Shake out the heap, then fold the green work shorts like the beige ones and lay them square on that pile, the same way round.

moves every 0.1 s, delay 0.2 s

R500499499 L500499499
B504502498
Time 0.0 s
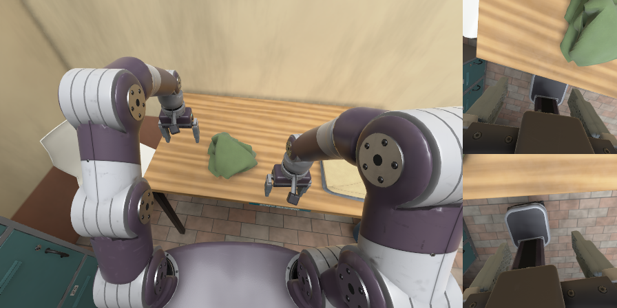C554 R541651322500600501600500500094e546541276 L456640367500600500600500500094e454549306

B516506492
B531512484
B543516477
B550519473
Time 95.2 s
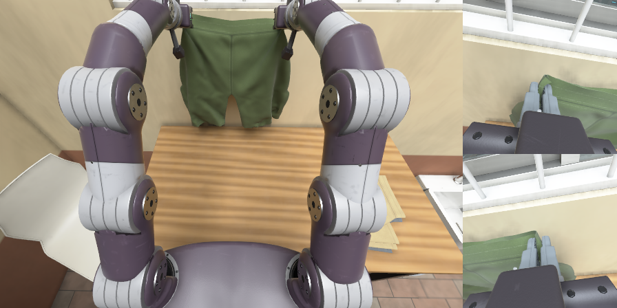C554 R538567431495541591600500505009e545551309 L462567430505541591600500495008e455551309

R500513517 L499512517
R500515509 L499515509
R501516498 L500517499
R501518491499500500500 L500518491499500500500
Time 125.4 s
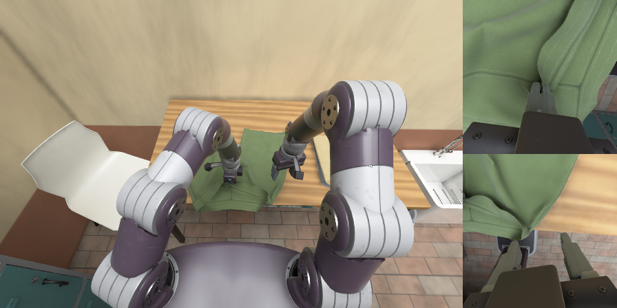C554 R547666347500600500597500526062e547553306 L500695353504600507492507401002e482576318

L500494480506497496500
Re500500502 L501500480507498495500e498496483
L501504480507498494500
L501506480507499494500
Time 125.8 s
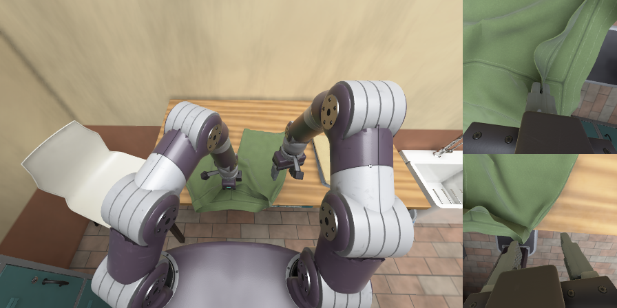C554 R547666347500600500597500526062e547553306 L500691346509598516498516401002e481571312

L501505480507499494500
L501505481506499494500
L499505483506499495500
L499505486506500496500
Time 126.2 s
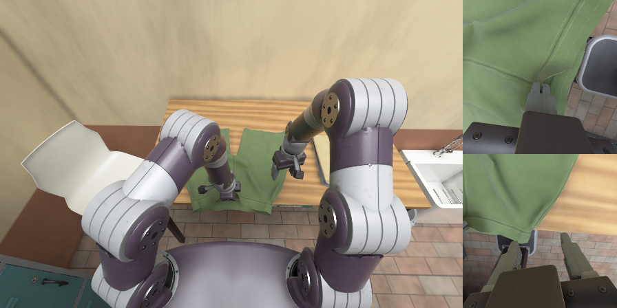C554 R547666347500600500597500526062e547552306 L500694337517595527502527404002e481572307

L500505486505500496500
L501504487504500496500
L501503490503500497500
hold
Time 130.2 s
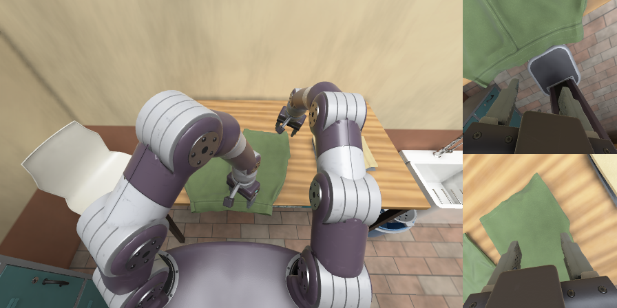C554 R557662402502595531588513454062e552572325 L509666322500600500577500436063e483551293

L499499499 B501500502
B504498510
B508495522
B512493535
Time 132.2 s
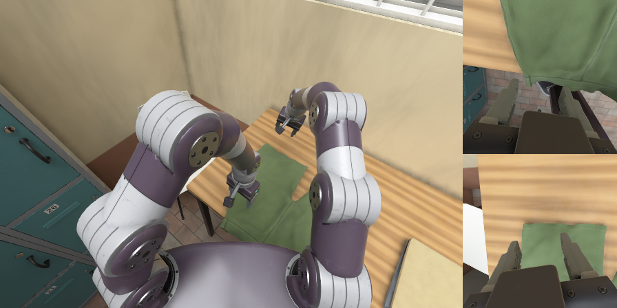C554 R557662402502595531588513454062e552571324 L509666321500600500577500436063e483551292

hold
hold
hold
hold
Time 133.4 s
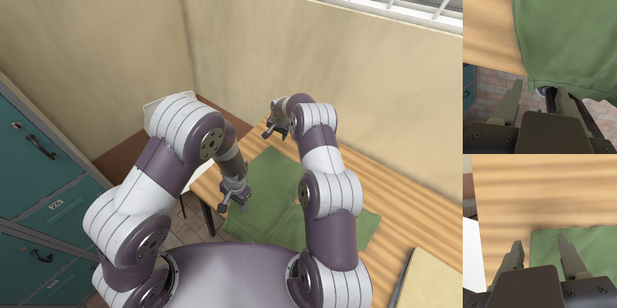C554 R550681409522593529581499441053e542590333 L501683321505600496583493444052e484561303

R494530504501504495500 L494529498
R497527501501502498497 L497525499500499499497
R499521500 L499520498501500499497
R500515499 L500515499
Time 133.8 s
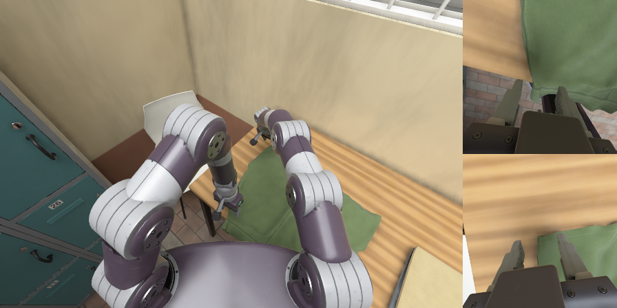C554 R547694411531591527577493436050e537606336 L498695320507600495585491447049e484571308

R500507499 L500508499
hold
L500499499500500500500
hold
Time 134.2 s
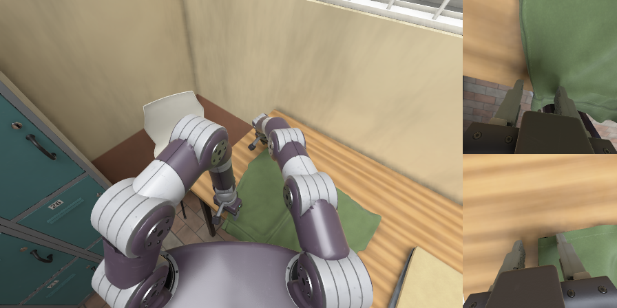C554 R547699411530591527577494436050e537610336 L498700320507600496584491447049e484575309

hold
hold
R500500499 L499500499
R500503499 L499502499
R500504499 L500504499
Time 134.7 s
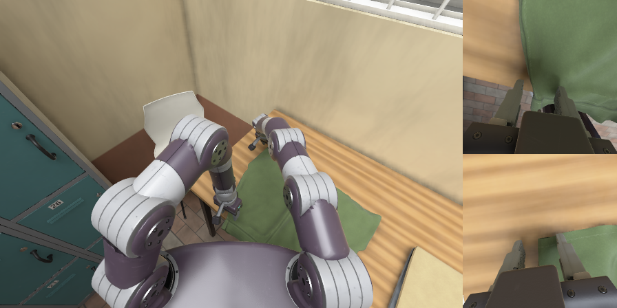C554 R547699411530591528577494436050e537610336 L498700320507600495584491447049e485575309

R499504499 L500505499
R499504499 L500505499
R500505499 L500505499
R500505499 L499505499
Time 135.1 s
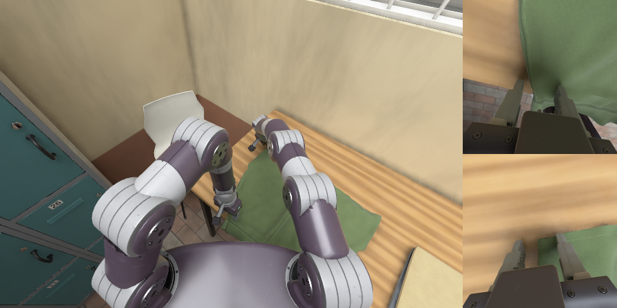C554 R547701411530591528577494436050e537612336 L498702320507600495584491447049e485577309

R500504498 L500505500
R499504498 L500505499
R500506498 L499505499
R500499499 L499499499
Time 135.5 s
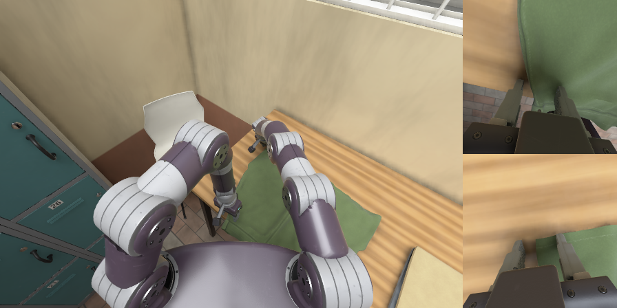C554 R547703411530591528577494436049e537614337 L498704321507600496585492447049e485579310

hold
L500499500
hold
hold
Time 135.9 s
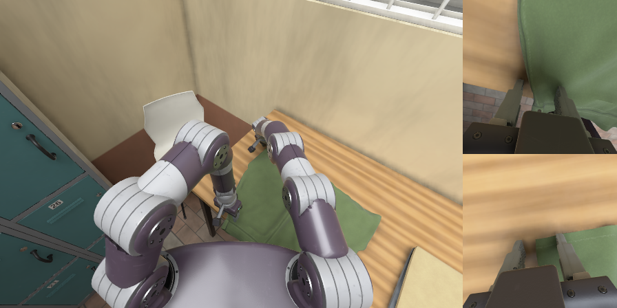C554 R547703411530591528577494436050e537613337 L498704321507600495585491447049e485579310

hold
R499499498
R499500498 L499500499
L499501499
R499501499
L500502499
hold
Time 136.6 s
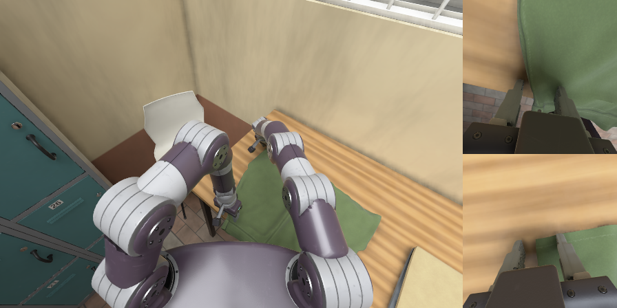C554 R547703411530591528577494436049e537614337 L498704321507600496584492447049e485579310

R500501498500499500492 L500501499500500500492
R501501497 L501501498
R502501496499500499491 L502501498499500499491
R503501496 L503500497
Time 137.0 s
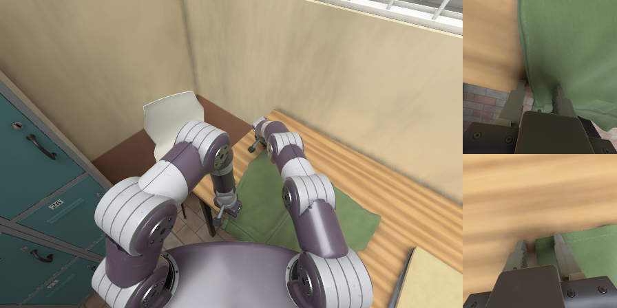C554 R547703411530591528577494437034e537613337 L499704320507600496584492447034e486579310

R504500497500500500491 L504500497500500499490
R505500496500500500500 L504500497
R504500497500500500490 L504500498500500500490
R503501497499500500490 L504500498500500500490
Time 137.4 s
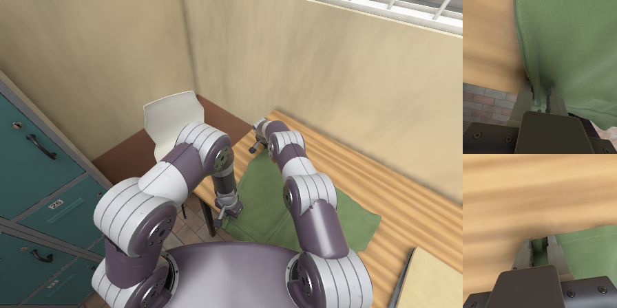C554 R549703410530591528577494436015e538612337 L500704320507600496584491447015e486580309

R502501497500500500493 L503501498500500500493
R502501496 L503501498
R502501496500500500494 L502500498500500500495
R502501497499500500494 L502501498500500500495
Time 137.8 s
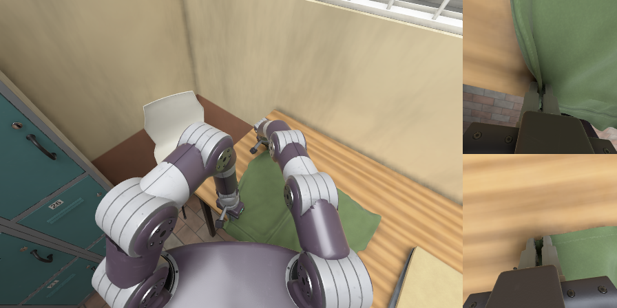C554 R549703409530591528577494437012e538611337 L501704319507600496584492447009e487580309

R502501498499500500495
R501502499500500500495
R500501499500500500495 L500500499
L500501499500500500490
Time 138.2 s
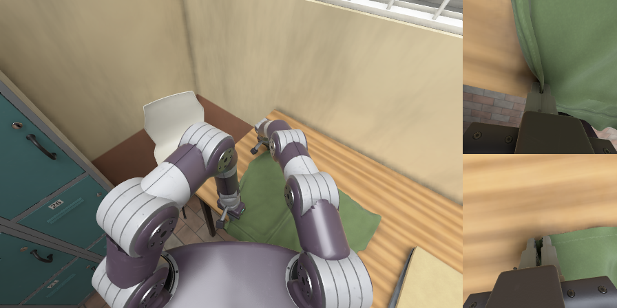C554 R550703409530591528577494437010e539611337 L501704319507600496584492447004e488580309

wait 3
L500500499
hold
L500501499
hold
hold
R502494497 L501496498
R504485495 L502491497500501500500
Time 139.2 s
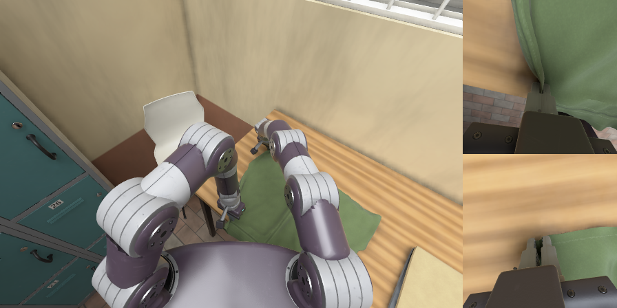C554 R550703409530591527577493437010e538611337 L501704319507600496584492447003e488579308

R506474493 L503486496500502499500
R507467492 L503482496500502499500
R508464490 L503480495499502500500
R509465490500501500500 L504480495499503501500
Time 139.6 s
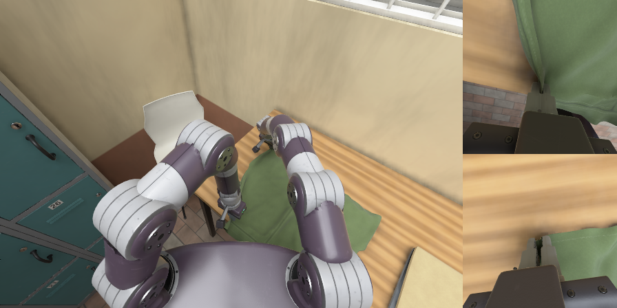C554 R552694406530591528577494437010e540600335 L502699318508600496583491445003e487575306

R512466488501501500500 L505481494500503501500
R514468486501500500500 L506483493500503500500
R516470483501499500500 L507485492500503500500
R517471482502499500500 L508486493501503501500
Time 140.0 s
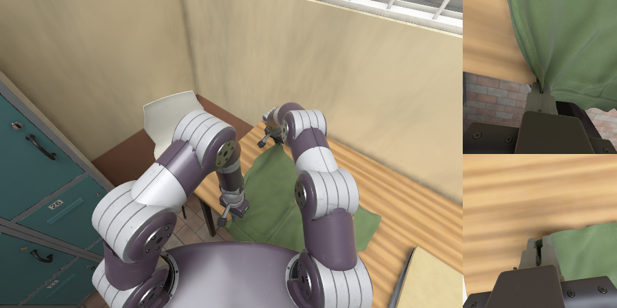C554 R557679401530591530577495437010e542585330 L505691315507600495581491442003e488567303

R517471482502499501500 L508486492501503501500
R518472482502500501500 L508486492500503501500
R518472482501500501500 L508486492500503501500
R517473482501499501500 L507487493
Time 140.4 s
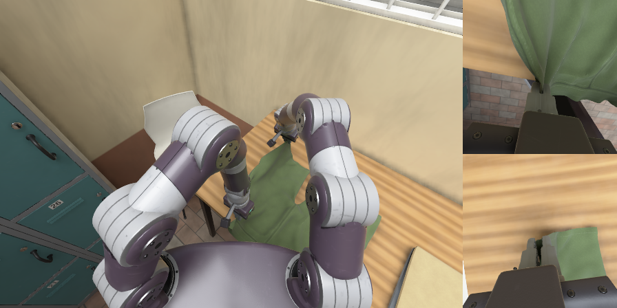C554 R565668394528590533578498438010e547572323 L509685313505600496578493438003e490562299

R514477485501499500500 L506489493501502501500
R510483489501500500500 L504492495
R505490494 L502496497500501500500
L500498499
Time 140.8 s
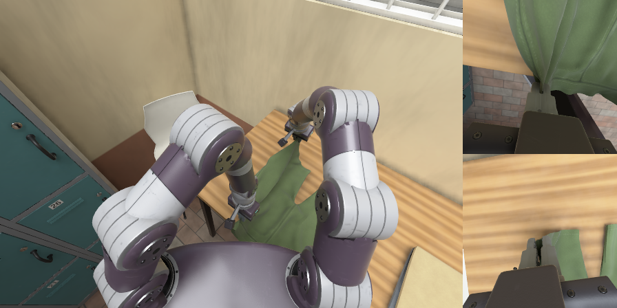C554 R570660389527590535579500438010e551564316 L511681311504600497577495436003e491559296

hold
hold
hold
hold
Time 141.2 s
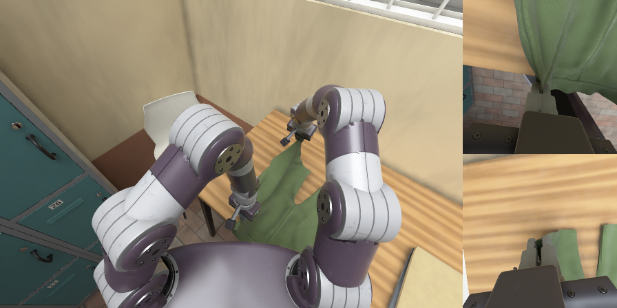C554 R571660389527590534579500438010e551563316 L511681310504600496577494436003e491559295

R499498499
R499498499
hold
hold
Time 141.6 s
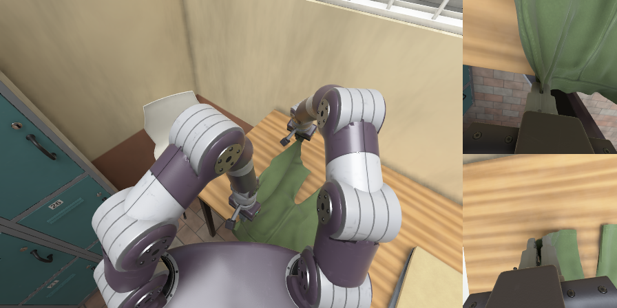C554 R571659389527590535579500438010e551563316 L511681310504600496577494436003e491559296

hold
hold
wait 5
B498497500
B491489500
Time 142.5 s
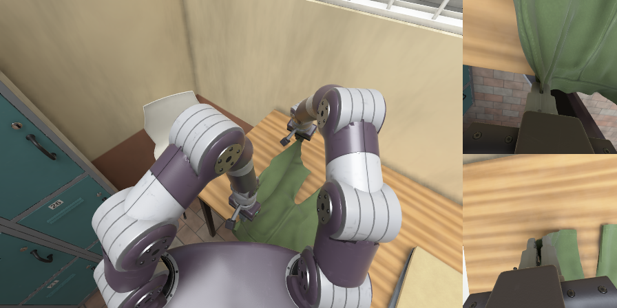C554 R571659389527590535579500438010e551563316 L511681310504600496577494436003e491559296

B482479500
B473469500
B467461500
B462455500
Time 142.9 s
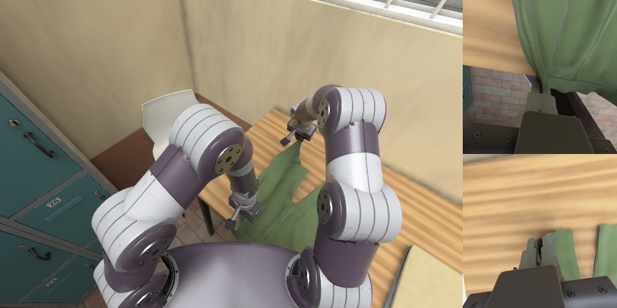C554 R571659388528590534579500438010e553562314 L512681309505600496577494436003e492558294

B459451501
B459451501
B461453500
B465458500
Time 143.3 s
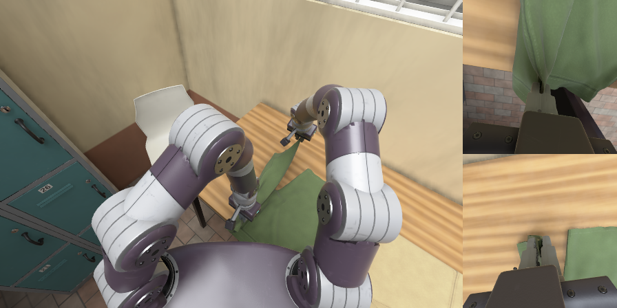C554 R571659389527590535579500438010e553563314 L511681310504600496577494436003e493559294

B471465500
B478474500
B486484500
hold
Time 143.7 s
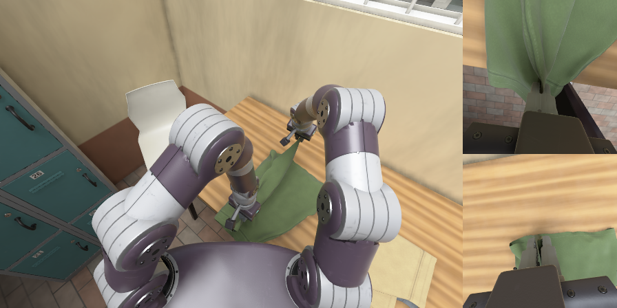C553 R570659389527590535579500438010e551563316 L510681311504600497577495436003e490559296

hold
R498499501
hold
hold
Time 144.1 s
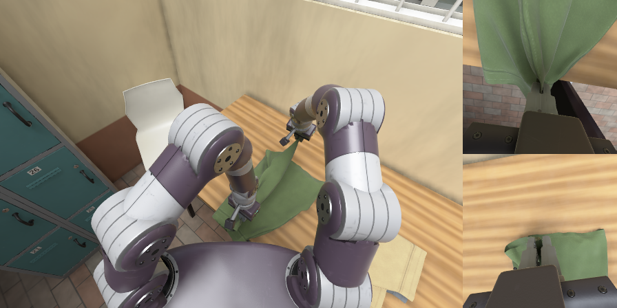C554 R570659389527590535579500438010e551563316 L511681311504600496577494436003e490559296

hold
hold
hold
hold
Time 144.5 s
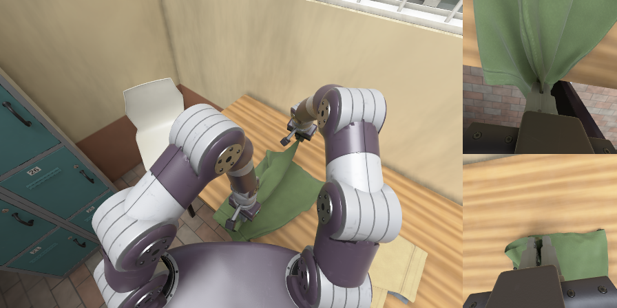C554 R571659389527590535579500438010e551563316 L511681310504600496577494436003e490559296

hold
hold
hold
R498499500 B500500498
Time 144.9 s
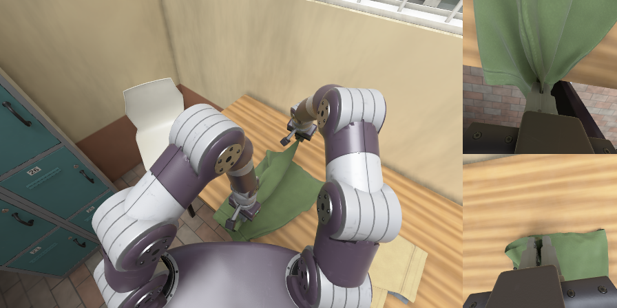C554 R571659389527590535579500438010e551563315 L511681310504600496577494436003e491559296

R496499501500499500500 L498499500500499500500 B500500496
R494499503 L497499500 B499501495
R492498504500498500500 L496499500500499500500 B499501493
R490498504 L495499500500498500500 B499501490
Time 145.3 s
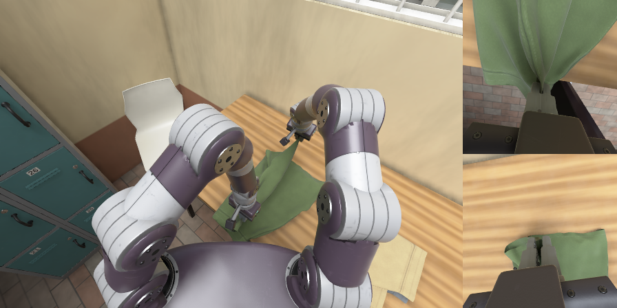C554 R569659389527590535579500439010e550563316 L511681311504600496577494437003e490559296

R489498505501498500500 L495499501500497500500 B499501488
R488499507501497500500 L495500502500497500500 B498502487
R486499508500496500500 L495500502500497500500 B498502485
R484499508500497500500 L493499502501497500500 B498502484
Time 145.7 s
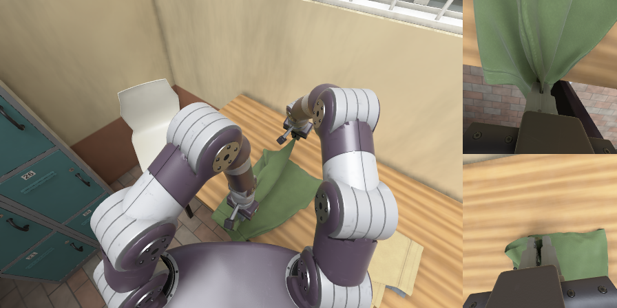C554 R566659392526590536581500441010e549564317 L509681311504600496579494439003e489558296

R482499509500497500500 L493499502501497500500 B498502482
R481499509500496500500 L492499502500497500500 B498503481
R480498510501495500500 L492499502500496500500 B498503479
R478499510501495500500 L491499502500495500500 B498503478
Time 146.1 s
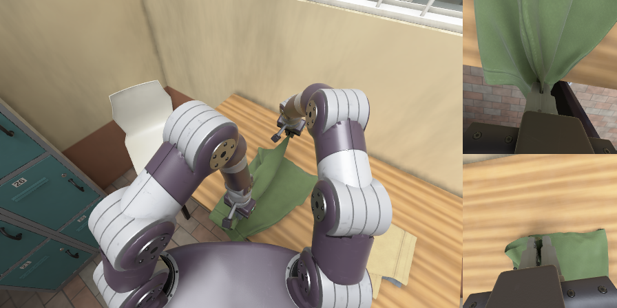C554 R559659396524590537584500445010e546566319 L507681313505600497582494443003e488558297

R478498510500495500500 L491500502500495500500 B498503477
R477499510500495500500 L491500502500496500500 B498503476
R476498510500495500500 L490499502500496500500 B497503476
R476499509500495500500 L490499502500495500500 B497503475
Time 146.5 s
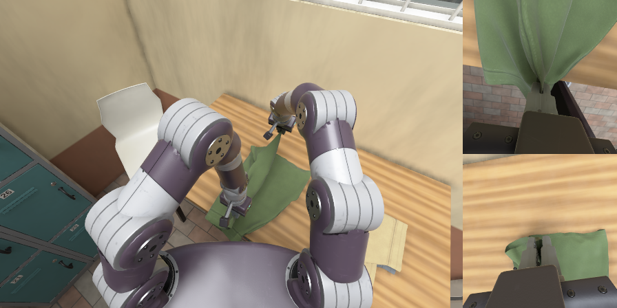C554 R549659401521590539588500452010e542568321 L503681314505600497586494449003e486558299

R475498510501495501500 L490499501500495500500 B497503475
R475499509501495501500 L491499501500495501500 B498503475
R475500509500495500500 L491499502500495501500 B497503475
R475499509500495500500 L490500502500495500500 B497503475
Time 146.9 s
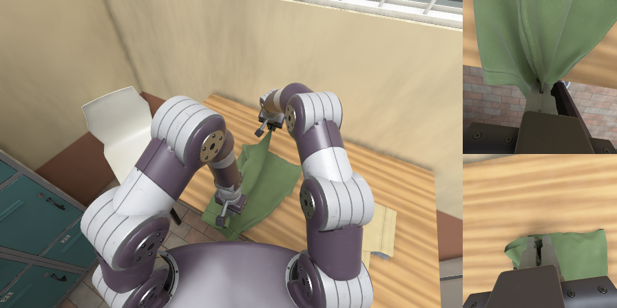C554 R540659405519590540590500457010e538571323 L500681315505600497589494455003e484557300

R476499507500495500500 L490500501500495500500 B497503476
R475498506501495500500 L491499500500496500500 B498503476
R476499506501496500500 L491499500500496500500 B498503477
R477499506500496500500 L491499501500496500500 B498503478
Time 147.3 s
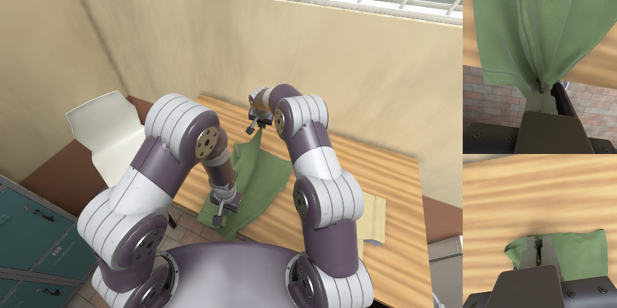C554 R530659408516590541593500464010e533575324 L496681316505600498592494462003e481557301

R479499505500496500500 L492499501500496500500 B498503479
R480498504500496501500 L493499500500496500500 B498502480
R481498504501496501500 L493500499501496500500 B498502481
R483500502501496500500 L493500499501497501500 B498502483
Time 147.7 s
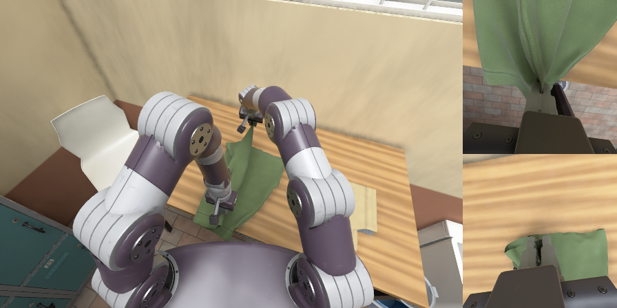C554 R520659411513590542595500470010e529578326 L492681317506600498594494468003e479557301

R484499502500497500500 L494499499500497501500 B498502484
R486499502500497500500 L494499500500497500500 B498502486
R488499502 L496499500500498500500 B499502488
R489499501501498500500 L496499499500498500500 B499501490
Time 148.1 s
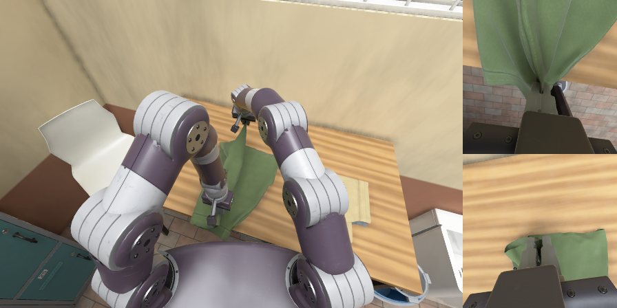C554 R513659412511590542597500475010e526581327 L490681317505600499596495472003e477557301

R492499501500498500500 L497500499 B499501492
R495499500 L498499499500499500500 B499501494
R496498499 B500500496
L499499499
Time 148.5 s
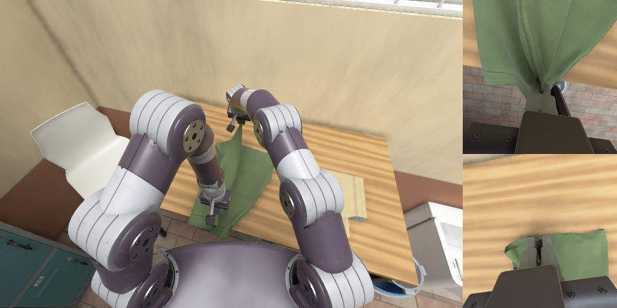C554 R509659413510590543597500477010e524582327 L488681317505600499597495474003e476556301

L500500499
hold
hold
hold
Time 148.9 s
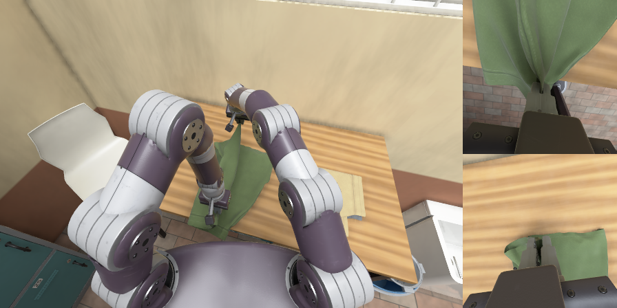C554 R509659413510590543597500477010e524582327 L488681317505600499597495475003e476556301

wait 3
R501500499
R506504497500500501500 L502501498500501501500
R512509496500499502500 L504504498501501503500
R518514495500499504500 L506507497502501505500
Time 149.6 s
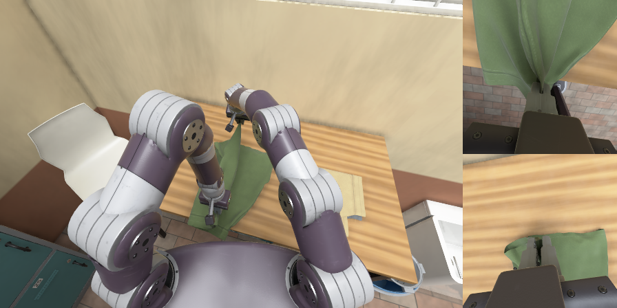C554 R510661413509590543597501477010e525582327 L489681317504600498596496474003e477557302

R523518493500499505500 L509508497502502506500
R526520492500499505500 L510508497502503506500
R525520492501498506500 L509508497502502506500
R525521492501498506500 L509509496503502506500
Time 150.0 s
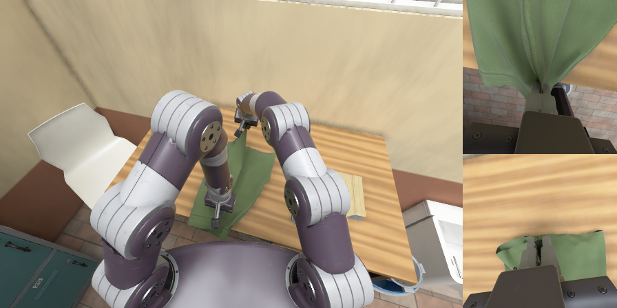C554 R518667411503590543598506479010e530581327 L492685316497600500596503471003e484559303

R525520493500499505500 L509509497503502505500
R524521493500499505500 L509509497502502505500
R523521493500498506500 L508508497502502505500
R520519493500498506500 L507508496502502505500
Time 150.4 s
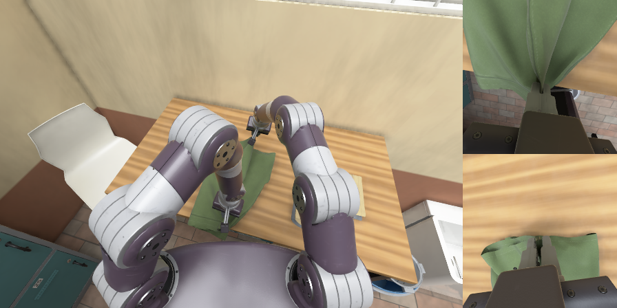C554 R530678408494590543597515481010e538582329 L496689315488599504594513468003e490564300

R519517493501498505500 L506508497502502505500
R517516493501498505500 L505508497502502505500
R516516493501497506500 L504508497502502505500
R516516493501497506500 L505508497502502504500
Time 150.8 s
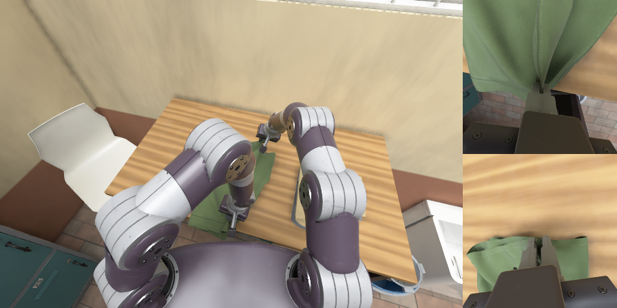C554 R538686406486589543596523484010e546586330 L498693314480598507592521466003e495569298

R516516494501497506500 L505508496502503504500
R516516494501498505500 L505508497502502504500
R515515494501498505500 L505507497502502504500
R513512494501498504500 L504506497501502503500
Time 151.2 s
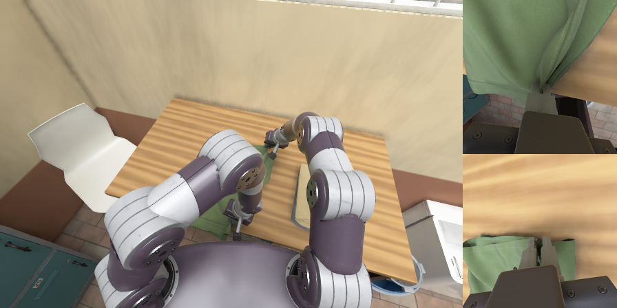C554 R544692404478587543595530488010e553594329 L500696313475596510589527464003e500574296

R509509496500498503500 L503504498501501502500
R505505497
R501501498500500500500 L499500499
hold
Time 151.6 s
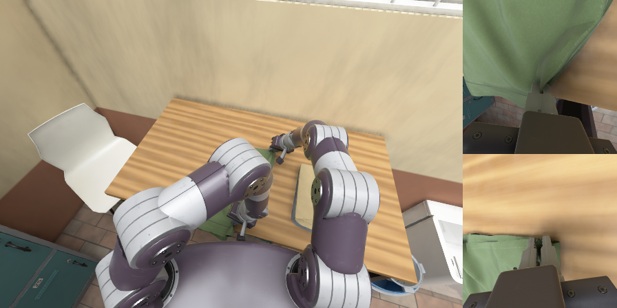C554 R548697402472586543593535490010e557599328 L502698313472595512588531463003e503577295

hold
hold
R501500499 L499500500
R503501499500500500510 L497500500500500501510
R506501499 L496501500500500501508
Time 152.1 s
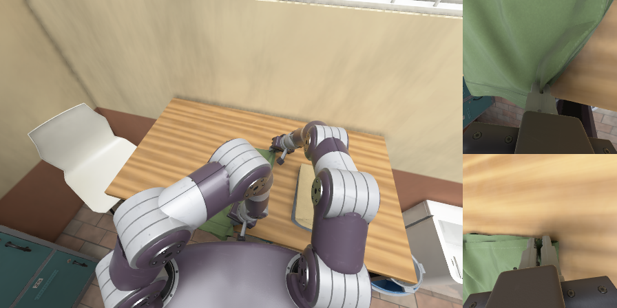C554 R549697402473586543593535490010e557599328 L502698313472595512588531463003e503577295

R507500498500500500515 L497500499500500500519
R507498497 L499498499500500499500
R506493495 L501493499499501497510
R509484492 L502484500498501495500
